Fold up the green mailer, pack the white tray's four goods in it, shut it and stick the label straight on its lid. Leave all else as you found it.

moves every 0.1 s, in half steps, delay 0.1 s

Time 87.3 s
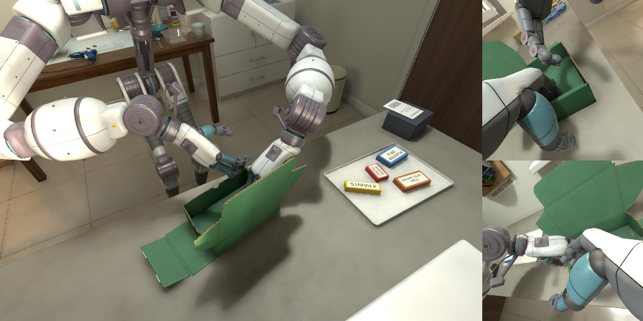C543 R489619391565549558544538418075t521510653i529605655m505607655e326590374 L512651380500600500575500566071t521487653i530397654m506397654e556596503

R466496461468478507500 L501496504
R467498464470478506500 L502496502
R465500463470478506500 L502496502
R465500463470478506500 L500496502
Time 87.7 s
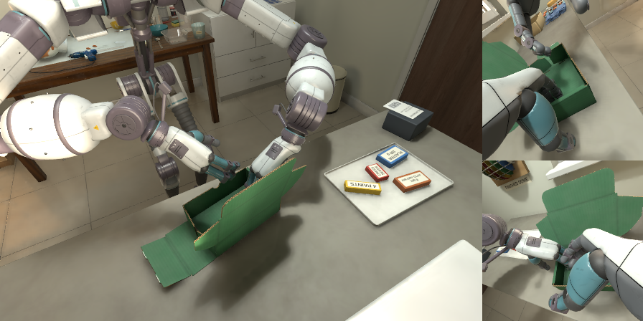C543 R481619383554565554555521419074t521511653i530605655m506605654e321582373 L512650380500600500575500566072t521488653i530396654m506396654e556595504

R465498463468476505500e478460497 L499496504
R467498466470476506500e480462498 L496500501
R467498464470478506500e480466499 L492504498
R467500464470476506500 L489506495
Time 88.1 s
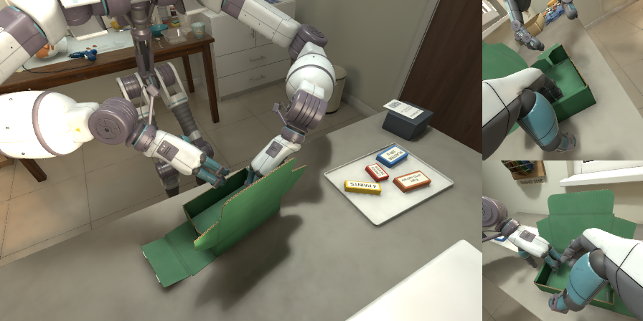C543 R474619376543578546568506427074t521511653i530605655m506605654e316574372 L512649381500600500575500566072t521488653i530396654m506396654e556595504

R466502461469476503500 L489506493
R466502460471474500500 L489504493
R466506460474472498500 L489506495
R471506457475470494500 L489504495
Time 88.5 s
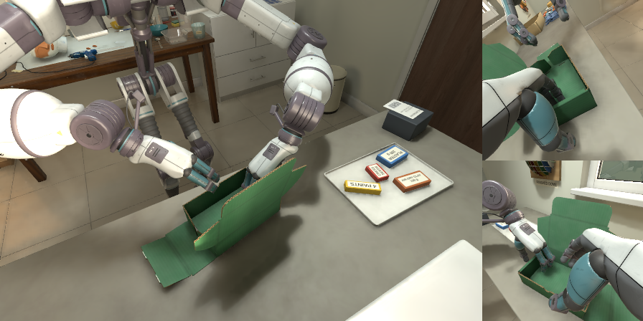C543 R467619367535587535579493440074t521511653i530605655m506605654e312569373 L510650379500600500575500566072t521488653i530396654m506396654e556596503

R471508457477470493500 L489506495
R471510455479470491500 L489504493
R473510455479468491500 L491506496
R473512455482468490500 L495508497
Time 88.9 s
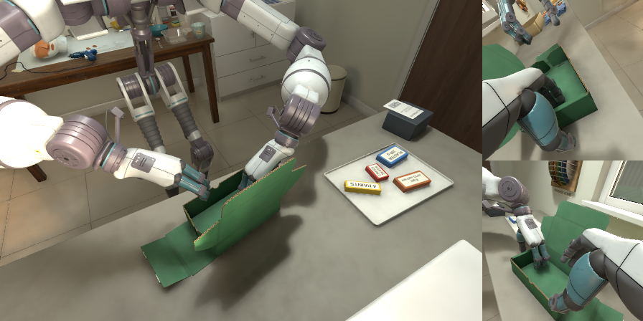C543 R461621358532591527589480460074t521511653i530605655m506605654e308566375 L507651379500600500575500566072t521488653i530396654m506396654e555596501

R475512455482468490500 L496514499
R475514455482466488500 L498516500
R476512453482466488500 L500516500
R476512453482466488500 L500516500
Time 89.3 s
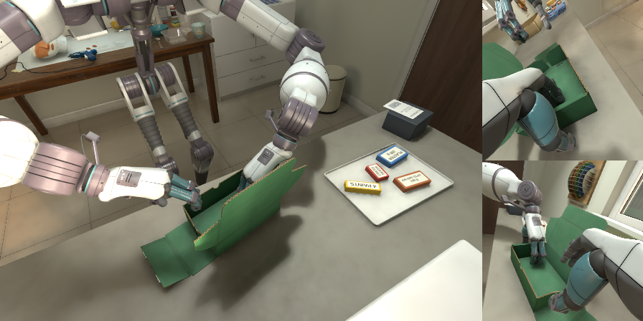C543 R456623349534591522594469485074t521511653i530605655m506605654e307569376 L507653378500600500575500566072t521488653i530396654m506396654e554598501

R475512455482466490500 L500518500
R477516456484466490500 Li499499501
R478520454486468489500e528526492 Lm500498501
R481522455489466487500
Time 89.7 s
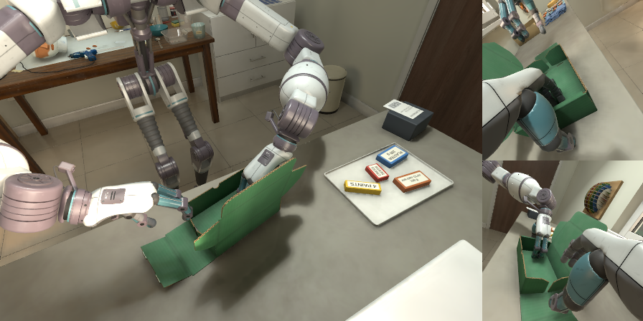C543 R450625339537591519591460512074t521511653i530605655m506605654e310576376 L506654378499600499575502566071t521488653i530397654m506397654e553598501

R481524455493466486500 Lm500498501
R485528460497466485500
R488532462500466484500 Li500497500
R489534465502464482500 Lm500497500
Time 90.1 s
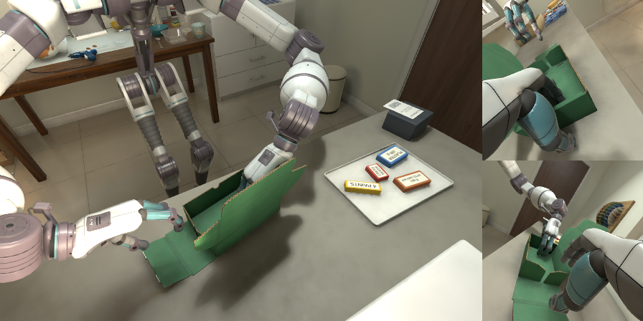C543 R447629331542588524580452535074t521511653i529605655m506605654e318583374 L506654378498600498575502566071t521489653i530397655m506397654e553599502

R493532468504466484500
R497522477504480493500 Lm500497501
R500510490500492498500 Li499496501
R500502498500498502500 L500516502503500497500
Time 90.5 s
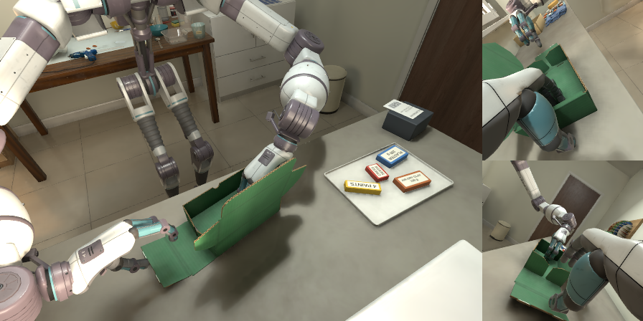C543 R445634325547581535565442549074t521510653i529605655m506605654e333590372 L506654378498600498575502566072t521489653i530397654m506396654e553599502

Li499496500
L500518500
R500504498 Li500495500
hold
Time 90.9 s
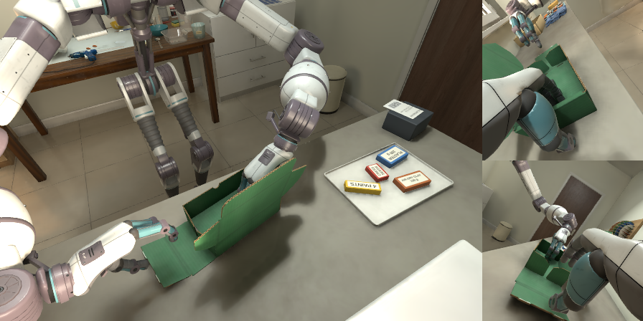C543 R445635325546582535565443550074t521510653i529605655m506605654e334590371 L506654378498600498575503566072t521489653i530397655m506395654e553599502

R500504498
R501504496
hold
Li500495500
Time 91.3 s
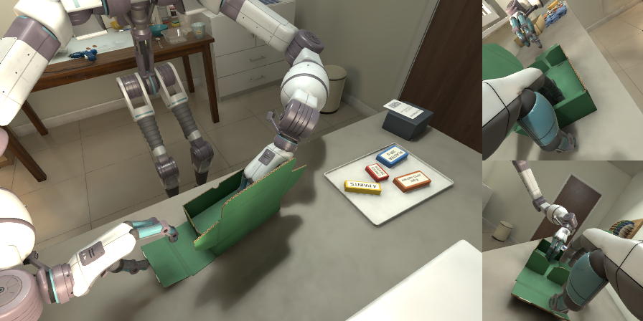C543 R445635325546582535565443550074t521510653i529605655m506605654e334590371 L507654378498600498575503566073t521489653i530396655m506395655e553599502

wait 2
R500526492e511502498 Li500495499m500499500
R499550485e521510499
R503562486e529518500
R510554494 Lm500500501
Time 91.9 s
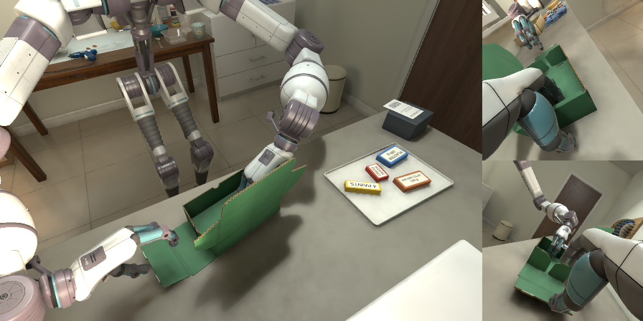C543 R445639324546582535565443550074t521511653i529605655m506605654e336591371 L506654378498600498575503566073t521489653i530395654m506395654e553599502

R521534507
R531516519
R535502526 Li500498501m500499502
R535498528 Li500500501
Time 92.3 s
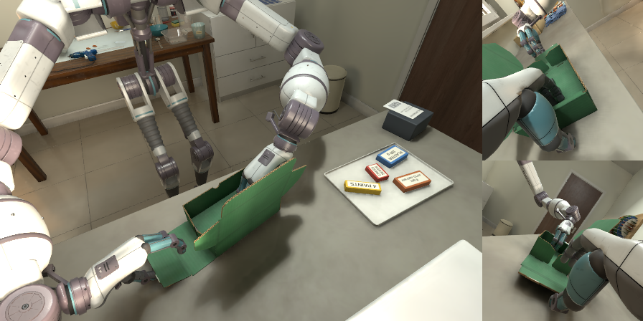C543 R448647325546582535565443550074t522511653i529605655m506605654e340594372 L506654378498600498575503566074t521489653i530393654m506396654e553599502

R530484521
R525470516e490488498 Li500501500
R524458514e487482495 Lm499498501
R523454517e489484495 Li500501500
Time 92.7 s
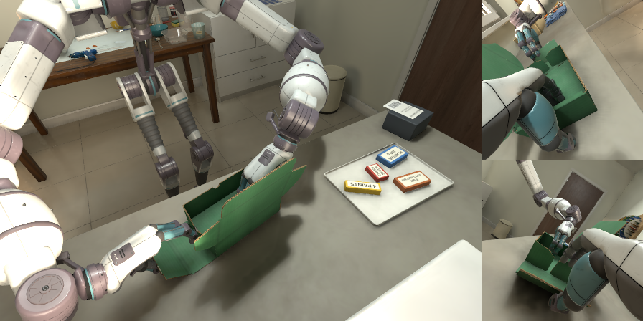C543 R454644330545582535565443550075t521510653i529605655m506605654e339594372 L506654378498600498575503566074t521489653i530393655m506396654e553599502

R528452521e490486498 Li500502500
R535450524t500503500
R542458530 Lm499497502
R546466533t500504500 Li500503501
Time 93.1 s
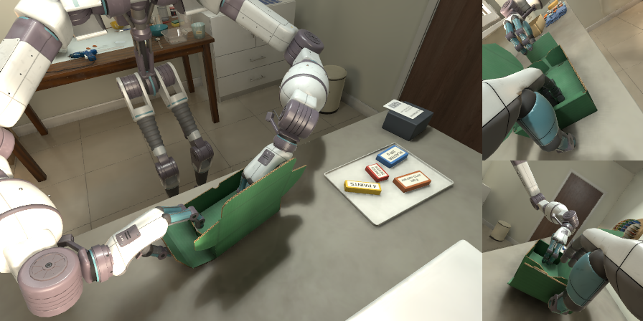C543 R459633334545582534565443550076t521508653i529605655m506605654e337591371 L506654378498600498575503566073t521489653i530394655m506397654e553599502

R547476535
R547486535t500504500e509502498 Li500503500
R545496535e511504498 Li500504499
R544504532e515508499 Lm500496501
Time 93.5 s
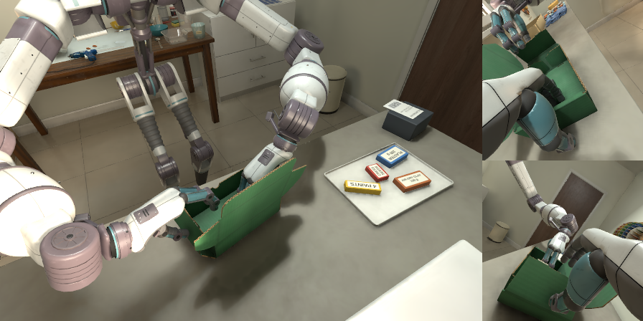C543 R468627342545582534565443550073t521511653i529605655m506605654e339590370 L506654378498600498575503566073t521489653i529394655m506397655e553599502

R539508527e516510502
R534514522t501499501e514512503 Li500499500
R530522521e513514505
R528530521 Lm499496501
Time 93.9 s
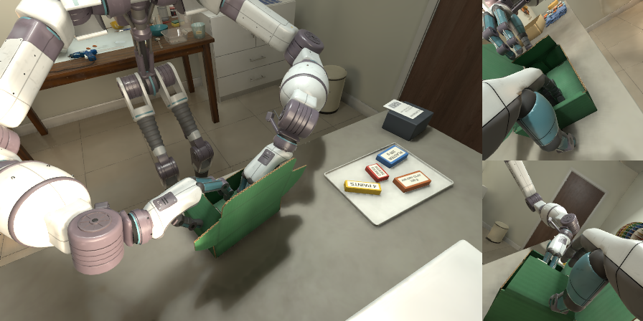C543 R476627347545583534566444550075t522509653i529605655m506605654e342591370 L506654378498600498575503566072t521489653i530398654m506396654e553599502

R514514509 Li501498501
R490488488t500501500 Li501498501
R459472462 Li501498501
R436480447t499498500e467482501
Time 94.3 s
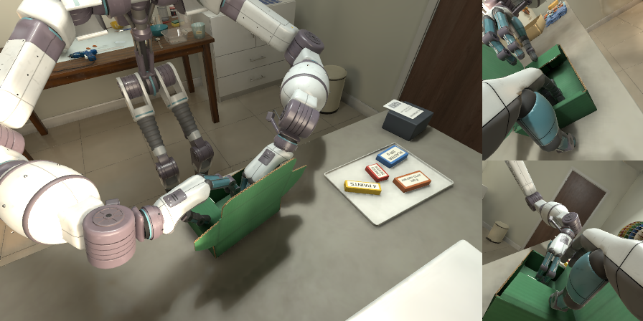C543 R478627350545583534565444550071t522513654i529605655m506605654e343592370 L507654378498600498575503566073t521489653i530396655m506395654e553599502

R426504438503502497500e469488503 Lm500498501
R426524436e476498507 Li500498500
R435546444505500495500t499498499e492512508 Lm500498501
R447560455506498493500t500499499e502520511
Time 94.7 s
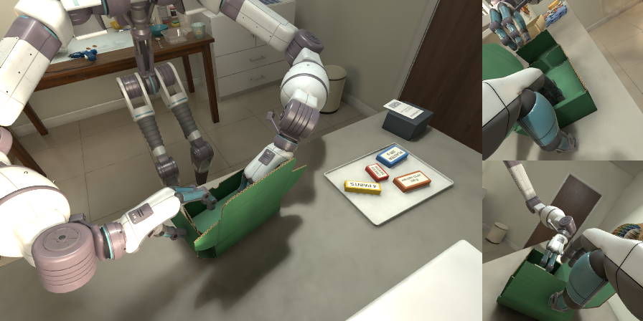C543 R464626338547581535565442549073t522512654i529605655m506605654e337590370 L507654378498600498575503566073t521489653i530397655m506395655e553599502

R467574472506500493500e514532511 Li500497500
R489574487506500493500e522536511
R511556507506500493500e522532511 Lm500498501
R523526517506500493500e517522508 Li500496500
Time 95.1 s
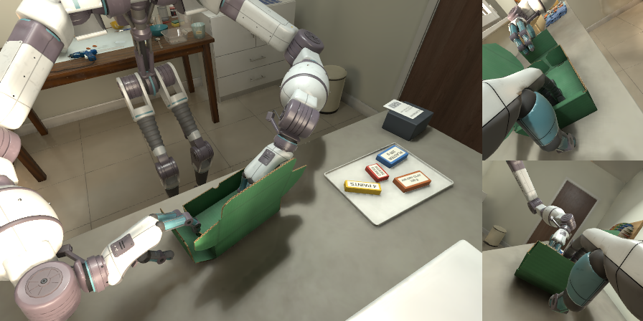C543 R457639332551577538561436547074t521511653i529605655m506605654e339595373 L507654378498600498575503566073t521489653i530397655m506395655e553599502

R525490518511500488500 Lm500499501
R519466515515500481500e511528513
R518460512517500477500e516542520
R521466515517500477500e521550525
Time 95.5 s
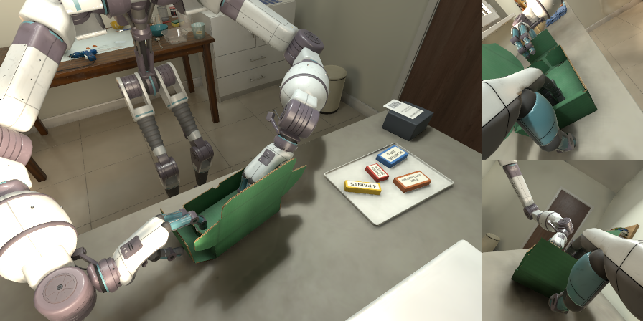C543 R461638336558569543555428542074t521511653i529605655m506605654e342600375 L507654378498600498575503566073t521489653i530396655m506395655e553599502

R523474515517500477500e526554529 Li500497500
R525480518515500479500e530552529
R523490517514500483500t500501501e529546527 Li500497500
R521494515511500486500e526534522 Li500497499
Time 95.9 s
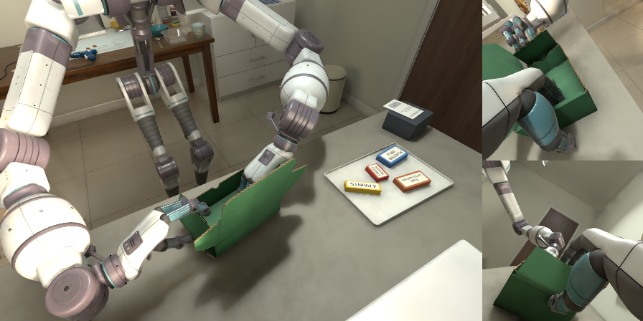C543 R466631339567554551543416533075t521510653i529605655m506605654e347611380 L506654378498600498575503566073t521489653i530396655m506395655e553599502

R514500509e515520514 Lm500499501
Rt500502500e507508506
Li500502500
Rt500503500
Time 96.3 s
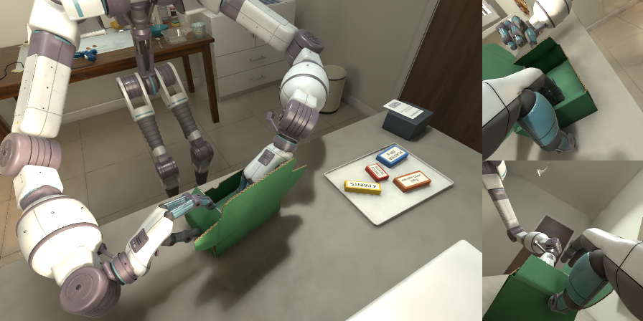C543 R468630342570547553537412529075t521510654i529605655m506605654e350615383 L506654378498600498575503566074t521489653i530393654m506396654e553599502

Li500503501
hold
Rt500503500i500496500m500497500
R500504498t500504500i500495500m500495500e507508506
R500508498i500495500m500495500e510514508 Li500502500
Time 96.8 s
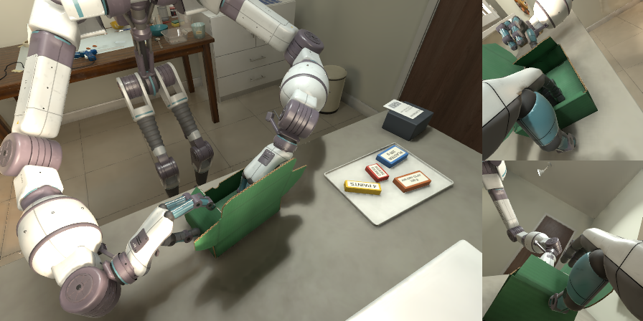C543 R468630342570547553538412529073t521511654i529603655m506604654e350615383 L506654378498600498575503566073t521489653i530395655m506396654e553599502

R500512498t500504500i500495500m500495500e512516511
R500514498t500504500i500495500m500495500e510512508
R500514498t500504500i500495500m500495500 Li500502500
R498516498t500504500i500495500m500495500 Li500503500m500498501
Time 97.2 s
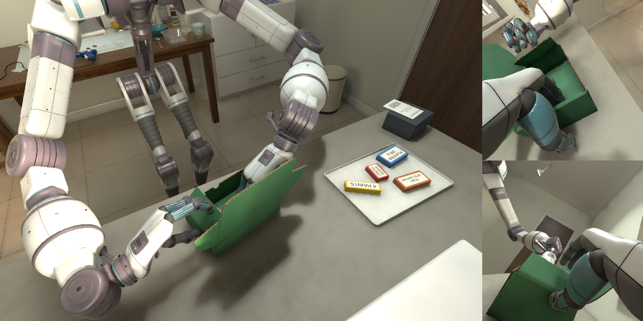C543 R468632341570547553537412529062t521515653i529596655m506598654e352618385 L506654378498600498575503566073t521489653i530395655m506396654e553599502

R498516498t500504500i500495500m500495500
R500514498497500503500t500504500i500495500m500495500
R504514501494500509500t500504500i500495500m500495500
R507512504488500516500t500505500i500495500m500495500
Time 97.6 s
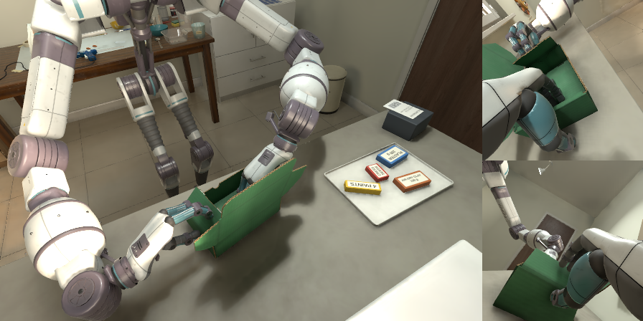C543 R468635341570549552539413530051t521520653i529590655m506591654e353618385 L506654378498600498575503566073t521489653i530395655m506396654e553599502

R507512504485500523500t500499500i500495500m500495500 Lm500497501
R509510504480500526500i500495500m500495500 Li500503500
R509512504477500530500i500495500m500495500
R507514504476500532500i501495500m500495500e475462476 Li500504500
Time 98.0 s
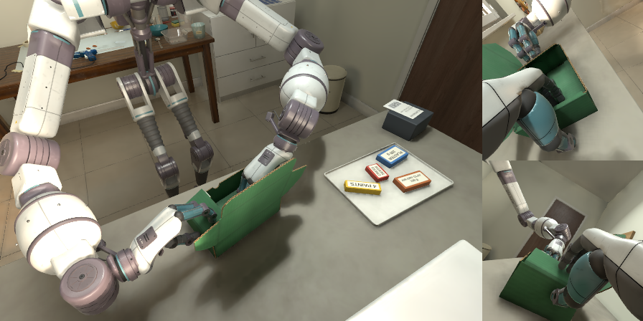C543 R469638342560566545552424540045t521520653i529584655m506586655e349615383 L506654378498600498575503566073t521489653i530395655m506396654e553599502

R507514504476500532500i501495500m500500499e479460475
R507516504476500532500i500498500m500501500e485462476
R507516504476500532500t501509499i500497499m500498499e491466477
R507518504476500532500e495466478 Li499505500
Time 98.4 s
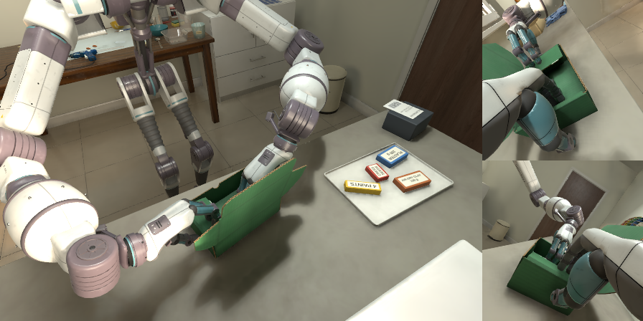C543 R470641343543584533567446551044t521520653i530582655m506585654e346607378 L506654378498600498575503566073t521489653i530395655m506396654e553599502

R507520504476500532500i500496499m500497500e501468480
R506520501476500532500t500505500i500496500m500497500e505468479 Lm501497502
R504522501477500530500i500496500e507468479
R504522501477500530500t500503500m500497500
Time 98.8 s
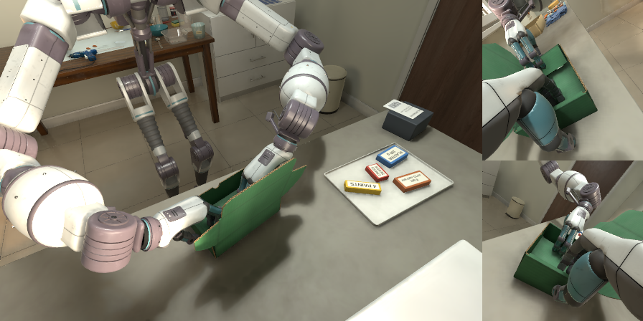C543 R470645343523596517576471558031t522529653i530579654m506581654e345600374 L506654378498600498575503566072t521489653i529396654m506396654e553599502

R502522498476500532500t500503500i500495499m500497500 Li500503500
R500522498479500528500t500504500i500494499m500497500 Li501502500
R501522496485500519500t500505500i500494499m500496500 Li501501500m500497501
R499518496492500510500t500505499i500493499
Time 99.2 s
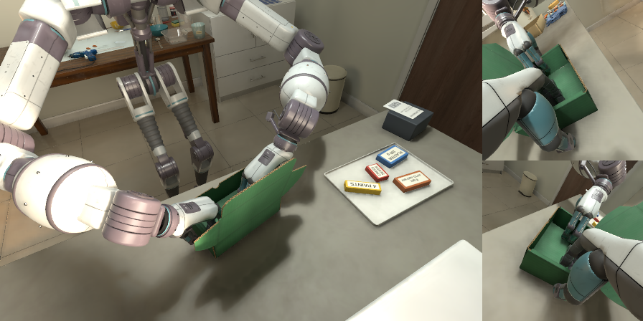C543 R470649343504600502580496560025t522533653i530577654m506579654e348595370 L507654378498600497575503566072t521489653i529398655m506395655e553599502

R497518495497500505500t500505499m500496499
R495516495t500504499i499492498 Li501500500
Rt500505499m500496499 Lm500499501
Rt500506498i499491497 Li500499500
Rt500507498i500490497
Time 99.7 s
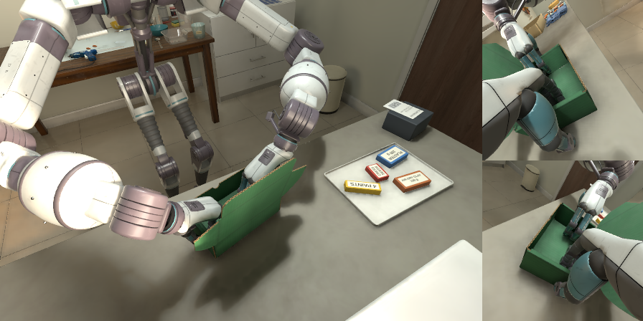C543 R470650343501600500580500561021t522536652i530576655m506577654e350594370 L507654378498600497575503566072t521489653i530398654m506394655e553599502

R494514492m500496499 Lm500500501
Rt501508498i500489497 L499504496t500499500m500501501
Rt501509498m500495499 L496484489
Rt501510498 L494462480m500502501
R495514495t501512497i499489496 L495446478m500502499e506470473
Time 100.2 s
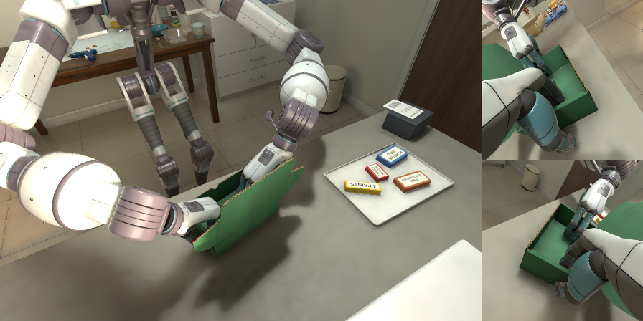C543 R470650343501600500580500560020t522535652i530575654m506576654e350594370 L506651377499600499575502566072t521488653i530397654m506395655e553598501

Rt501513496i499489496m501496498 L496434483e511464478
Rt501514496i500488496 L498418491
L497412495502492502500
Rt502516496i500488496m500495499 L494426501503480507500
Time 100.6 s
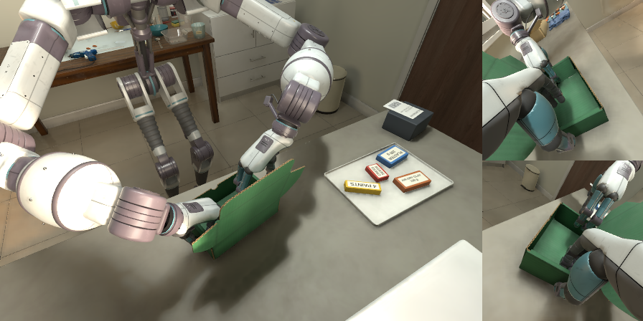C543 R470650342501600500580500560020t522535652i530574654m506576653e350594370 L505636374500600499575501566071t521488653i530397654m506397654e555592496

L491450504504470511500
Rt502518495i499486495 L488472506505466513500
L487486505505464515500
Rt502520494i499485495m500494498 L487490505505464513500e508502526
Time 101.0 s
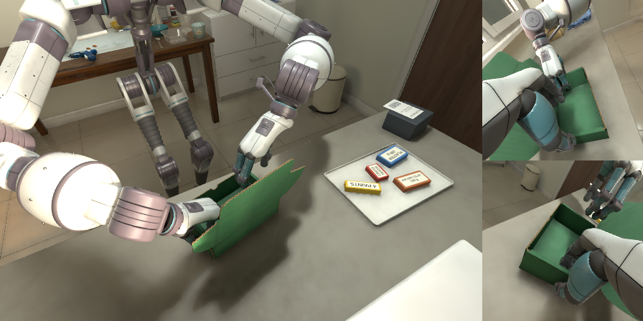C543 R470650342501600500580500560020t522535652i530574654m506576653e350594370 L503626376492600501559504581071t521488653i530397654m506397654e558589499

L488490506503464513500e508500526
L488488506503464513500
L486492507505464513500
L486490507505464513500
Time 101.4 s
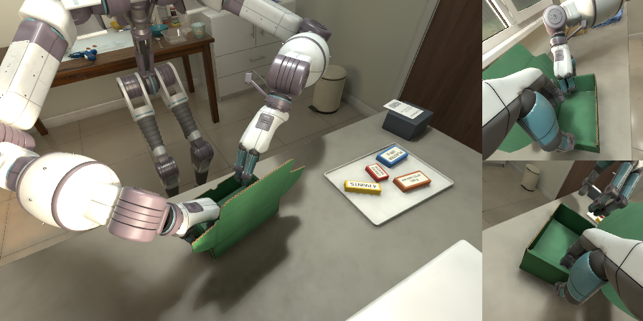C543 R469650342501600500580500561019t522535652i529574654m506575653e350594370 L500624377482598501535506593071t521488653i530397654m506397654e559589504

L486490507503464513500
L488490508503464513500
L487490505503464513500
L487490505505464513500
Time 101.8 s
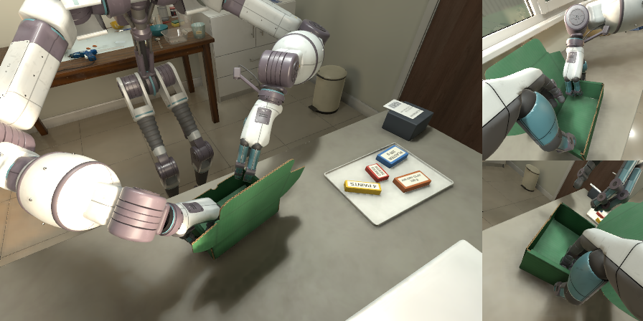C543 R469650342501600500580500561019t522535652i529574654m506575653e350594370 L496621379473596498510505599071t521488653i530397654m506397654e559592508

L487492505505464515500e498512510
L485492505505466515500
L481494502504466517500
L478494497504468519500
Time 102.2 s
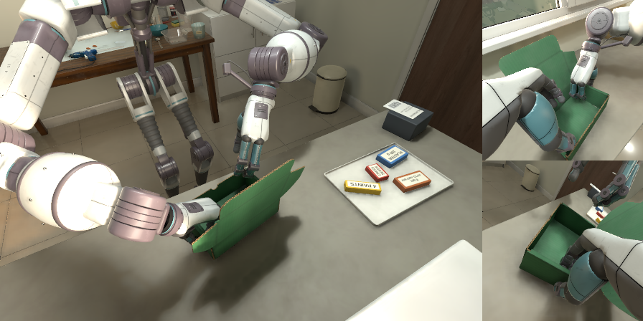C543 R469650342501600500580500561019t522535652i529574654m506575653e350594370 L493619380464593493484502599071t521488653i530397654m506397654e558595510

L477496493503470523500
L476500490503472525500
L472500488502472527500
L470502487502472527500
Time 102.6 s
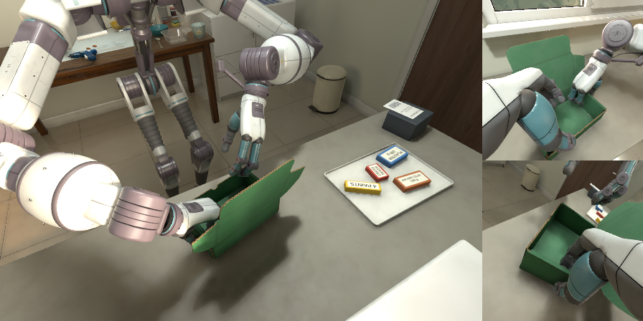C543 R469650342501600500580500561019t522535652i529574654m506575653e350594370 L487617378451586485463495593071t521488653i530397654m506397654e555601510

L471502485502474527500
L471504485502474527500e474534496
L471502485502474529500
L471500485500474529500
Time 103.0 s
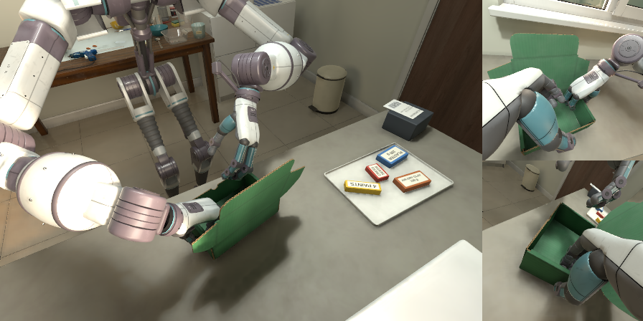C543 R469650342500600500580500561019t522535652i529574654m506575653e350594370 L481617375439575476448485584071t521488653i530397654m506397654e549608509

L468504487502474529500
L471502485502474529500
L469504485502474529500
L469504485500474527500
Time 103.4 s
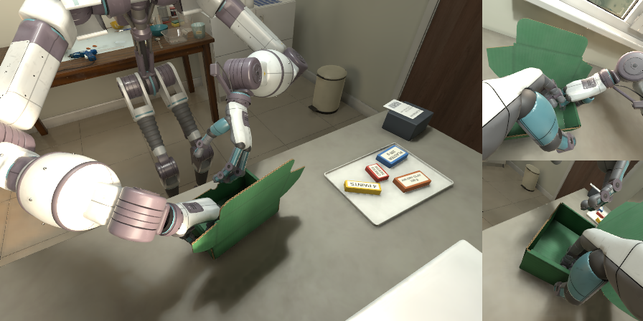C543 R469650342500600500580500561019t522535652i529574654m506575653e350594370 L474616372430562464438473573071t521488653i530397654m506397654e542617509

L466504486500474527500
L466502486502472529500e450544495
L468502487502472529500
L466502486502474529500
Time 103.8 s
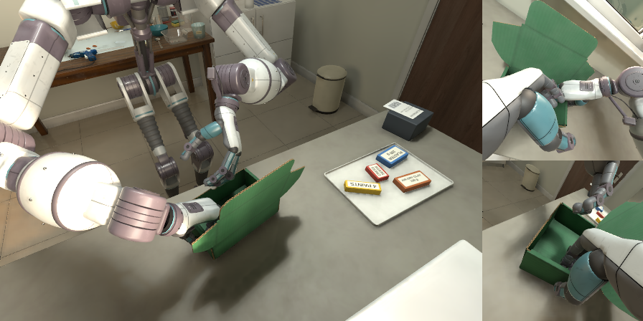C543 R469650342500600500580500561019t522536652i529574654m506575653e350594370 L467616369427547450432459560071t521488653i530397654m506397654e532627508

L465506484502474527500
L461506481502474527500
L449520470501478523500
L438538457500484516500e424540473
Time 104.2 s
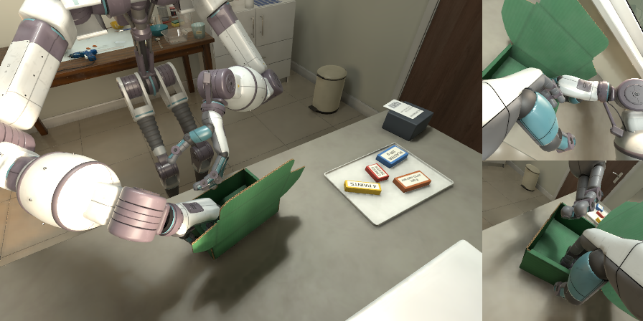C543 R469650342500600500580500560018t522536652i529573654m506574653e350594370 L460616365429534438432445547071t521488653i530397654m506397654e519637506

L444540459
L470524477
hold
hold
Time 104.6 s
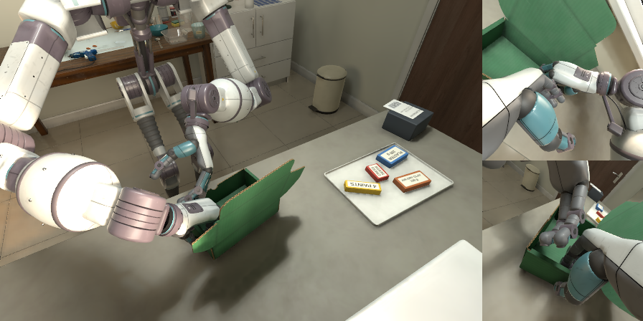C543 R469650342500600500580500561017t522536652i529573654m506574653e350594369 L451622359431530434432441544071t521488653i530397654m506397654e507642501

hold
hold
hold
L498500498
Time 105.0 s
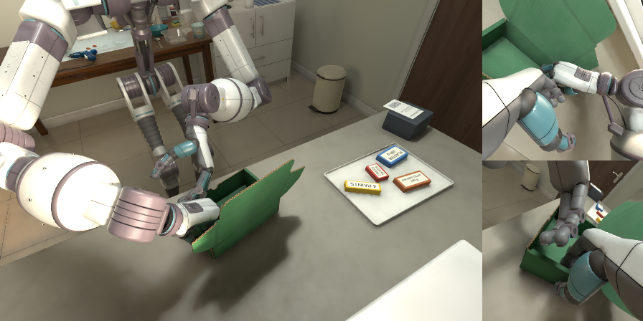C543 R469650342500600499580500560017t522536652i529572654m506574653e350594370 L451622359431530434432441544071t521488653i530397654m506397654e507642501

hold
hold
Ri500487495m500497499
hold
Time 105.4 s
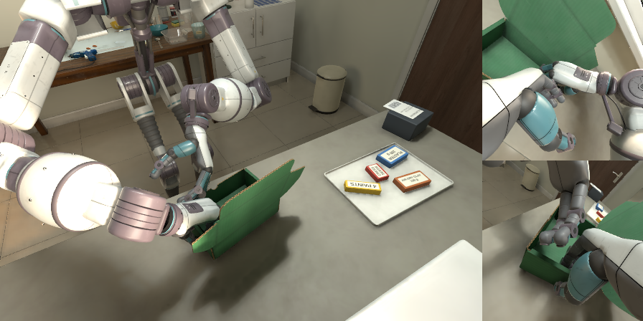C543 R469650342500600499580500560016t522536651i529572654m506574653e350594370 L451622359431530434432441544071t521488653i530397654m506397654e507642501

hold
hold
hold
hold
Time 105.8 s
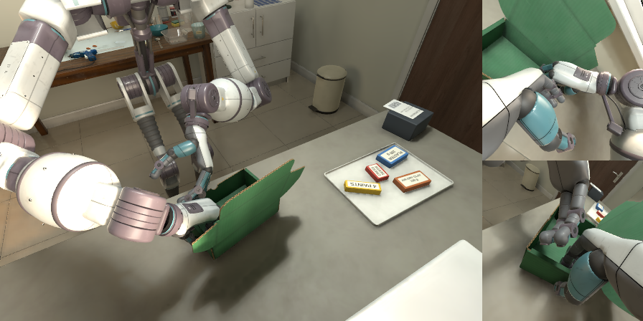C543 R469651342500600499580500560016t522537651i529572653m505573653e350594370 L451622359431530434432441544071t521488653i530397654m506397654e507642501

hold
Rt503523493i500485494m500496499 L498506498
R500510500t503527491i500482493m501495498 L498508498
R500508500t503528490m501495498 L498510498
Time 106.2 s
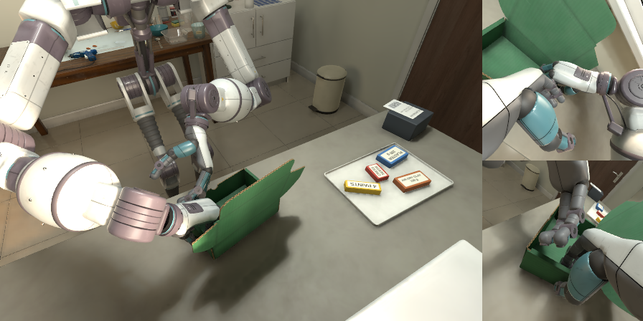C543 R469651342500600499580500560014t522537651i530571653m505573652e350594370 L451622359431530434432441544071t521488653i530397654m506397654e507642501

Rt503530489i499480492m501492498 L499510496
R502504502i499481493m500492499 L498510498
Rt503523492i499481493 L497508497500498502500
R502502502t503525491i498480492m500492498 L498508498
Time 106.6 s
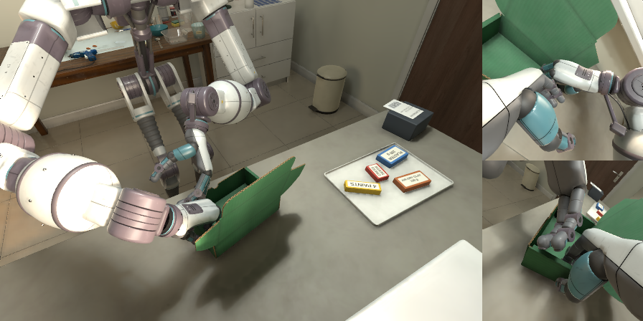C543 R469651342500600499580500560004t522544650i531567653m506569653e349594370 L450624358431530434432441544071t521488653i530397654m506397654e506643502

R502502502t503527490i497480492m500492497 L498508498
Rt503528489
Rt506528489i503479491
hold
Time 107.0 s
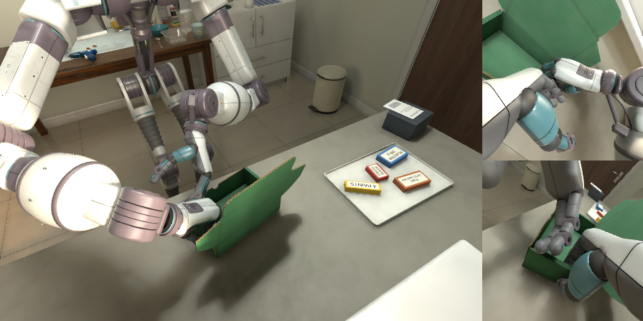C543 R469651342500600500580500560004t520543651i526566653m505568653e349594370 L450625358431530434432441544071t521488653i530397654m506397654e505644502

R500502500
Ri497481491
hold
L498500502
